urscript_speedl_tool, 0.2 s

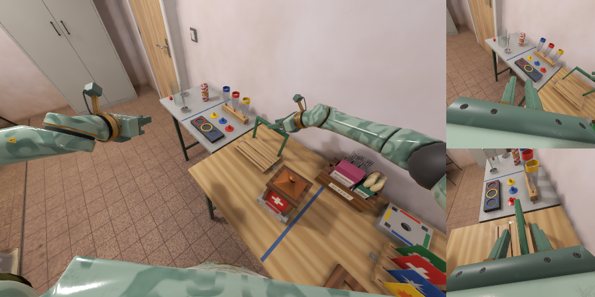R 238 447 543, -49 64 59, 77 0 64, 46. L -257 300 388, 17 49 86, 98 0 -19, 19. Base. Head 6 49. Camera 630, 0 75 66, 100 0 0

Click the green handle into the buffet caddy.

speedl(in_tool([-0.032, 0.000, 0.069, 0.01, 0.03, 0.03]), a=5) # right
rq_move(164) # right
speedl(in_tool([0.000, 0.000, 0.000, 0.00, 0.00, 0.00]), a=5) # left
rq_move(210) # left
set_base([0.000, 0.000, 0.00])
set_head([0.00, 0.00])
